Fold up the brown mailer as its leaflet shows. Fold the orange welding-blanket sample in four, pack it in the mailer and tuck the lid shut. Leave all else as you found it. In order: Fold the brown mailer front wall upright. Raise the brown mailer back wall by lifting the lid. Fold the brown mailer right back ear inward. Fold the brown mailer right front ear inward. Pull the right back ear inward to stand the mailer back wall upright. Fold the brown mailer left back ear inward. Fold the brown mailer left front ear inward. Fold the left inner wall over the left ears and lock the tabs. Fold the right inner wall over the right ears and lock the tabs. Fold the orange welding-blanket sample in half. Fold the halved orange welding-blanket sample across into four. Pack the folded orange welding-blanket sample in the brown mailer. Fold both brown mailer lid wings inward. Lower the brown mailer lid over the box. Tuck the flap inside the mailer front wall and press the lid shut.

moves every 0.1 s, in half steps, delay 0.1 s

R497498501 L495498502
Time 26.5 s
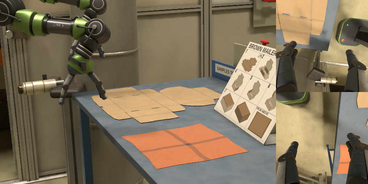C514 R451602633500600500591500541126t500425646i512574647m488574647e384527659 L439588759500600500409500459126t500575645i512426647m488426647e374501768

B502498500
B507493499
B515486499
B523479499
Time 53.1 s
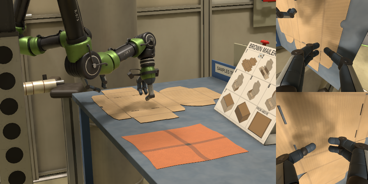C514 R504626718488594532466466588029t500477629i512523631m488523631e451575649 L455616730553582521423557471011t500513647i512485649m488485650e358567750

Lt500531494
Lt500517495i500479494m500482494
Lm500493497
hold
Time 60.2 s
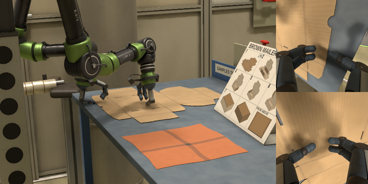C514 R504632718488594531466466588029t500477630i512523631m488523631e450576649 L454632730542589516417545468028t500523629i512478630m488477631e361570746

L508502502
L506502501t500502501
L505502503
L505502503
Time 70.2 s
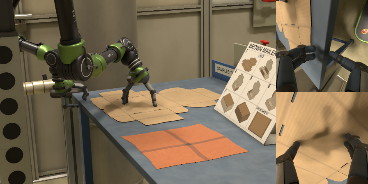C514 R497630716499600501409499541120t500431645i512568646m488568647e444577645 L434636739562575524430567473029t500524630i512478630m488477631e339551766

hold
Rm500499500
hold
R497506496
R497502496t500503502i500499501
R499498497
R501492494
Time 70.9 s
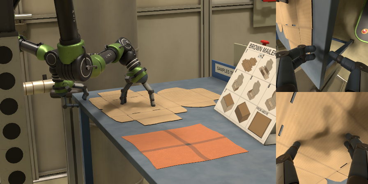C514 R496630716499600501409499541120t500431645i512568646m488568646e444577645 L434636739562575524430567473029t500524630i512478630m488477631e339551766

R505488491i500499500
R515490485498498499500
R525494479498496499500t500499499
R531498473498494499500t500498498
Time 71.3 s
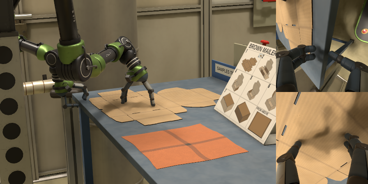C514 R497629715500600500409500540116t500434647i512567647m488567646e444577644 L434636739562575524430567473029t500524630i512478630m488477631e339551766

R533500470501494498500
R533500470501494498500t500498499
R530502471501494498500
R521506479
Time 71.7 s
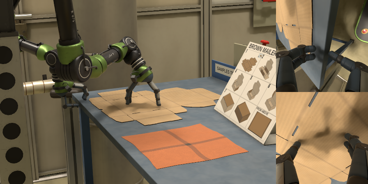C514 R503629710500600500407501537118t500432645i512567647m488567646e443577642 L434636739562575524430567473029t500524630i512478630m488477631e339551766

R510510490
R502512496
R500510500
R498508499
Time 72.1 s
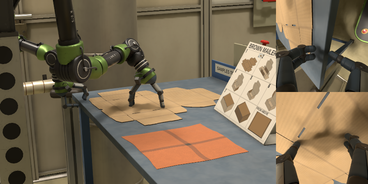C514 R505630708501600500406501535119t500431645i512567647m488567646e443577641 L434636739562575524430567473029t500524630i512478630m488477631e339551766

hold
hold
hold
hold
hold
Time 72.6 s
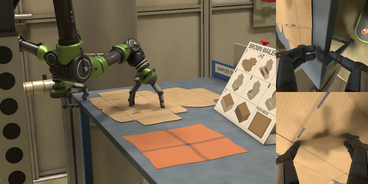C514 R506630708500600500406500535119t500431646i512567647m488567646e443577641 L434636739562575524430567473029t500524630i512478630m488477631e339551766

hold
Ri500501500
Rt500501501
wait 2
R496506500
R489508503m500500501
R481508506t500501500
R474506511498502499500
R469506510
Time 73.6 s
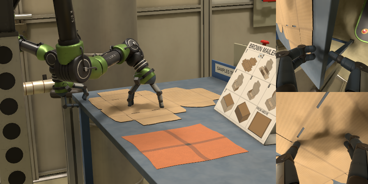C514 R504630709500600500406500535120t500431646i512568647m488568647e443577641 L434636739562575524430567473029t500524630i512478630m488477631e339551766

R466508511
R464508512497502496500i500499500
R464508512
R464508512497504496500m500502499
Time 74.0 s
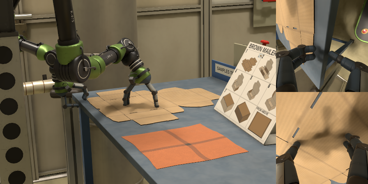C514 R499630711500600500407500537118t500431646i512568647m488566647e442577641 L434636739562575524430567473029t500524630i512478630m488477631e339551766

R465508510
R465508510
R466508511t500499500m500503499
R464508512498502499500
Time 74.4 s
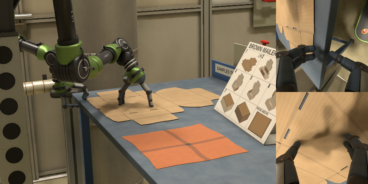C514 R493630713500600500408500538118t500432646i512567647m488566647e442577641 L434636739562575524430567473029t500524630i512478630m488477631e339551766

R464508512i500501500m500503500
R464508512t500501500i500502500m500501500
R466506511497502496500m500499500
R466506511t500502500i500503500
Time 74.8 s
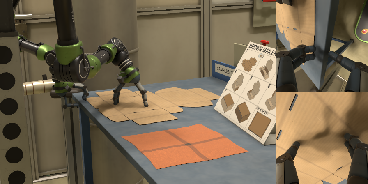C514 R488630716499600500408499539121t500430645i512566647m488569646e442577642 L434636739562575524430567473029t500524630i512478630m488477631e339551766

R466508511499504497500t500502500
R469508510
R475506509
R481506506
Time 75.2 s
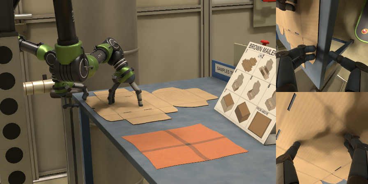C514 R483630718500600500409500540120t500431645i512568646m488568646e441577642 L433636739562575524430567473029t500524630i512478630m488477631e339551766

Rm500500501
Rt500501501
hold
Ri500499500
hold
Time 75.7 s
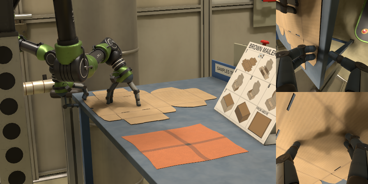C514 R481630718500600501409500541119t500431646i512568647m488567647e441577643 L433636739562575524430567473029t500524630i512478630m488477631e339551766

R498504499
R499500497
R502494496
R506488494
R516486493t500494500i500506500m500507499
R532490488498500499500t500493500
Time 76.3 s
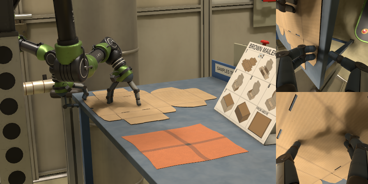C514 R482629718500600500409501541119t500432646i512568647m488568647e441577642 L434636740562575524430567473029t500524630i512478630m488477631e339551766

R545496484m500505500
R553500483
R553502483
R551502482
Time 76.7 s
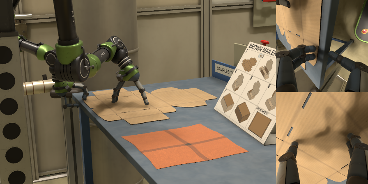C514 R489628716500600499409501541126t500425646i512574646m488574647e442577643 L433636739562575524430567473029t500524630i512478630m488477631e339551766

R552500481499498497500
R552500481
R543504485
R525510491
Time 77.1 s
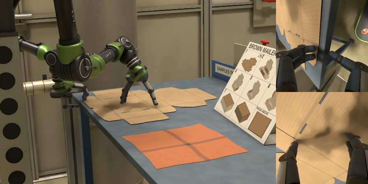C514 R499629713501600499408502540126t500425646i512574646m488574647e443577643 L434636739562575524430567473029t500524630i512478630m488477631e339551766

R509512496500500500500
R501510498
R499506497
R499506497
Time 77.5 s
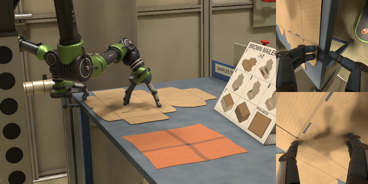C514 R501630712501600499408501540126t500425646i512574646m488574647e444577644 L434636739562575524430567473029t500524630i512478630m488477631e339551766

hold
Rm500499500
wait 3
R498506499m500498501
R498508499t500500499
Ri500499501
R499510497
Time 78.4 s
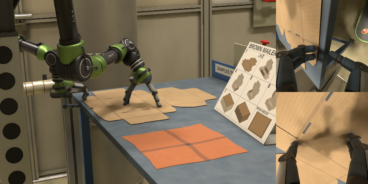C514 R501630712500600499408501540126t500425645i512574646m488575646e444577644 L433636739562575524430567473029t500524630i512478630m488477631e339551766

hold
Rm500497501
R496508498
Rt500501501
R493508501i500498501
R489510503t500501501m500497501
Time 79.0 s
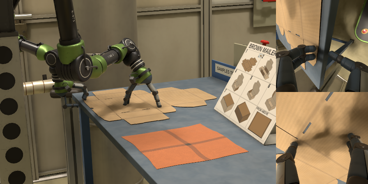C514 R501631712500600499408500540126t500424645i512575647m488575646e444577644 L433636739562575524430567473029t500524630i512478630m488477631e339551766

R484510505
R480510507
R477510508t500502501m500498501
R475510509
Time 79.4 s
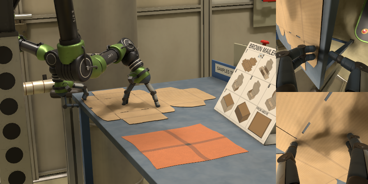C514 R499630713500600500408500540126t500424645i512573647m488573647e444577644 L434636739562575524430567473029t500524630i512478630m488477631e339551766

R474510511m500499501
R475510509t500503501
R477510508i500501500
R481510506
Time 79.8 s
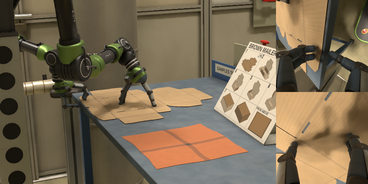C514 R495630715500600500408500540126t500425645i512573647m488573647e443577644 L434636739562575524430567473029t500524630i512478630m488477631e339551766

Rt500502501i500501499m500500501
hold
Rm500500501
Rm500500499
Rt500502501
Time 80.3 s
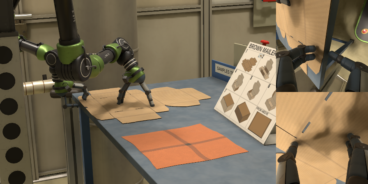C514 R494630716500600500408500540126t500425645i512573647m488573648e443577644 L434636739562575524430567473029t500524630i512478630m488477631e339551766

R493510501m500501499
R490510501
R485510506
R482508508i500501500
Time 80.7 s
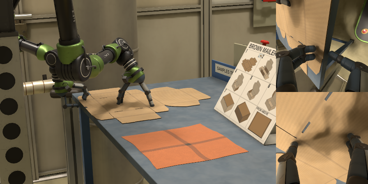C514 R493630716500600500408500540126t500425646i512574646m488574647e443577644 L433636739562575524430567473029t500524630i512478630m488477631e339551766

R475510512496498498500
R473510512
R472510514
R471510516499498497500
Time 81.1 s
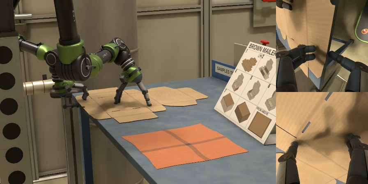C514 R490630718500600499408500540126t500425646i512574646m488574647e443577645 L433636739562575524430567473029t500524630i512478630m488477631e339551766

R472510514
R473510512
R479510509496498498500
R484510505
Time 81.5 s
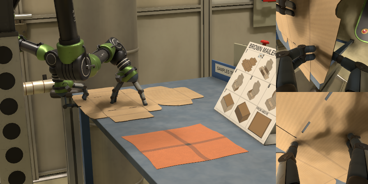C514 R486630721500600500408500539126t500425646i512574646m488574646e443577646 L433636739562575524430567473029t500524630i512478630m488477631e339551766

R489510503
R494510499499498497500m500499500
hold
hold
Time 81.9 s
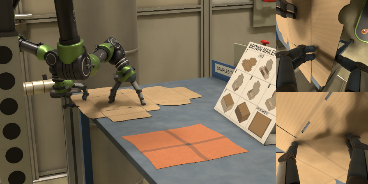C514 R484630722500600499408500539126t500425646i512574647m488574646e443576647 L434636739562575524430567473029t500524630i512478630m488477631e339551766

hold
L498496499
L496494498
L496490498500502500500
Rm500499501 L496488498
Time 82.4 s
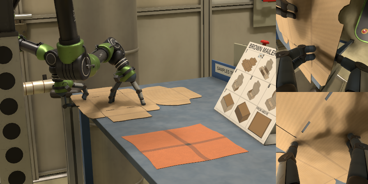C514 R484630722500600500408500539126t500425646i512574646m488574646e443576647 L433636739562575524430567473029t500524630i512478630m488477631e339551767

Ri500500501 L498486499500504500500
L497484501500506500500
L498480504500508500500
Ri500499500 L498476504500510500500
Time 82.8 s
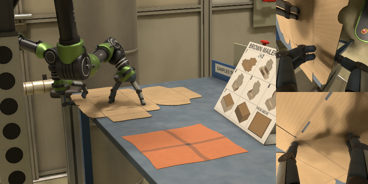C514 R484630722500600500408500539126t500425646i512574647m488574646e443576647 L433634739563575523430567474029t500524630i512478630m488477631e338550767

L500474504500512500500t500499499
Rt500501500m500498501 L503472504500512500500
L504470505500512500500t500497498
L506470506500512500500t500496498
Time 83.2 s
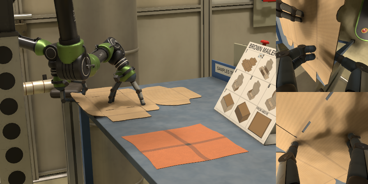C514 R484630722500600500408500539126t500426646i512575646m488575646e443576647 L433629740564574518429567479031t500526631i512478630m488477631e333548759

Ri500497501m500497501 L510470508502512501500t500495497
Ri500496501m500496501 L511472508502512501500t500494497
R497510494 L508478507t500493497
Rt500499500i500495502m500495502 L504488505500504500500
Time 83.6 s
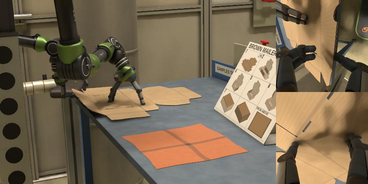C514 R484630722499600500408499539126t500426646i512577645m488576646e443576647 L434625741565574514427567484032t500527630i512478630m488477631e329547745

R497512494i500494502 L502494501t500493497
Ri500493503 Lt500493497
Rm500494503
R498510492i500492504
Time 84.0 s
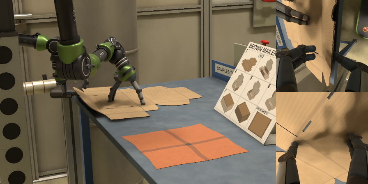C514 R484630723499600501408499539126t500425646i512577645m488576646e443576647 L435624742566574513427567486030t500525630i512478630m488477631e328547739

Rm500494503 Lt500494497
Ri500491503m500493502 L503494499500502500500
Ri500491503m500493502 L508488502500506500500t500494497
Rt500499499 L514482508500510500500
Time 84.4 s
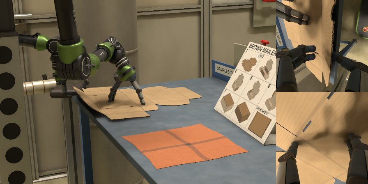C514 R484630723499600501408499539126t500425646i512576646m488575646e443576647 L435623742566574513427567486029t500524630i512478630m488477631e328547739

Ri500490504 L519478511500512500500
L521476512500512500500
Rt500500501 L524478511500512500500
Rt500500501i500490504 L525480513500512500500
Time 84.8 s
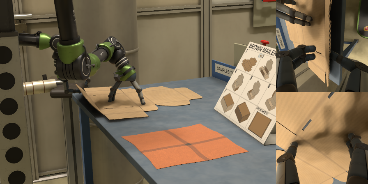C514 R484630723499600501408499539126t500424645i512575646m488574646e443576647 L437621743566574508426567490028t500523630i512478630m488477631e331548725

L526484514502514501500
Rt500501500m500495502 L528486515502512501500
Ri500491503 L529488514500510500500t500495497
L529490514500508500500
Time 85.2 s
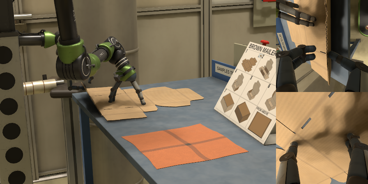C514 R484630722499600501408499539126t500424646i512573647m488572647e443576647 L441618746567574504426567496028t500523629i512478630m488477631e337552716

Ri500493502m500499501 L528494511t500496498
R497512494i500495502 L526498510
Ri500496501m500501500 L522500505t500497499
Ri500497501m500502500 L519500506
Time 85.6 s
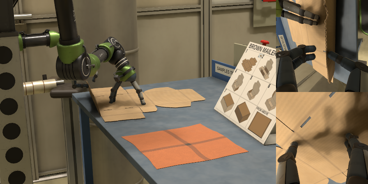C514 R484630722500600500408500539126t500425645i512570648m488570648e443576647 L445617748567574501426567499027t500522628i512478630m488477631e342556714

Rt500501500i500498501m500503499 L514500503t500498500
Ri500498501 L511502504t500499500
Ri500499500m500504498
Ri500499500 L506502501t500500501
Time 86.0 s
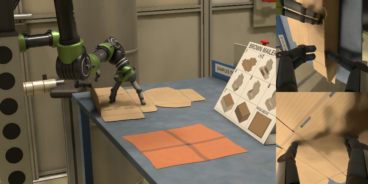C514 R484630722500600501408499539126t500425645i512571648m488571648e443576647 L447617748567575501425567499026t500521628i512478630m488477631e344557715

Rm500504498
Ri500499500m500504498 Lt500501501
Ri500500501 Lt500501501
Ri500501500m500503499 Lt500502501
R497512496 Lt500502502
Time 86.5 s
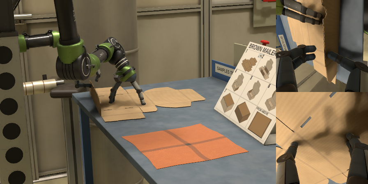C514 R484630722500600500408500539126t500425645i512572647m488575646e443576647 L448617749567575501425567499027t500522629i512478630m488477631e344558716

R497514496i500501500m500500501
Rt500500501i500501500m500498501
Ri500501500
R496514495
Ri500502499m500498501
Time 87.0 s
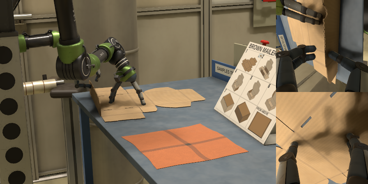C514 R485630722500600500408500539126t500425646i512573647m488575646e443576647 L448617749567575501425567499029t500524630i512478630m488477631e344558716

hold
Rm500497501
Ri500502499 Lt500499500
Rt500501500
Ri500502499m500497501
L505500498
Rt500501500i500503500 L512498500
Rm500496502 L521498500t500499499
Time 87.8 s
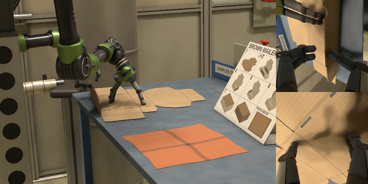C514 R484630722500600500408500538126t500425646i512573646m488575646e443576647 L448617749567575501425567499029t500524630i512478630m488477631e344558716

Rt500501500 L524498502t500498499
L526500503
L526502503
Rm500495501 L526502503t500496499
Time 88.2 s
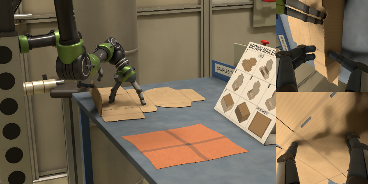C514 R484630722500600500408500538126t500425645i512574647m488575646e443576647 L451617749567575501425567499031t500526630i512478630m488477631e346560718

Rm500495502 L526504503
L523504504
Ri500502499m500495502 L521506503t500496499
L519506503t500496499
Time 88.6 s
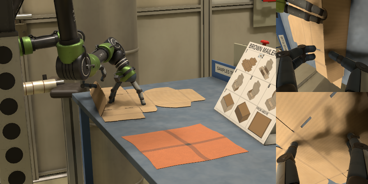C514 R484631722500600500408500538126t500425645i512574647m488575646e443576647 L454617750567575501425567499029t500524630i512478630m488477631e349562720

hold
R497514496
Ri500501499
Rm500494502 Lt500499500
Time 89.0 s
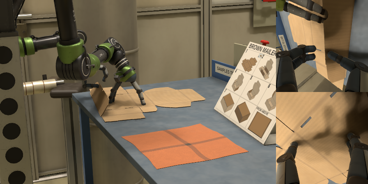C514 R484631722500600500408500538126t500425645i512574646m488575646e443576647 L456618750567575501425567499027t500522629i512478630m488477631e351563721

Rt500502501i500501499
hold
L499500497t500500501
L495498497
L487496495t500501500
Rm500493503 L481496494t500501500
